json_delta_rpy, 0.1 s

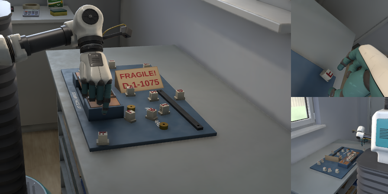R 357 -531 111, 1 1 -100, -1 -100 -1, 25, tips 15 19 125, 15 74 125, 6 43 74, -10 40 66, -21 39 59. Base. Camera 153 -1426 548, 31 86 -41, 95 -32 5

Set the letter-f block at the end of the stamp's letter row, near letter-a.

{"arm": {"position": {"x": 0.3, "y": -6.2, "z": -10.1}, "rotation": {"roll": -0.1, "pitch": 0.3, "yaw": -2.0}}}
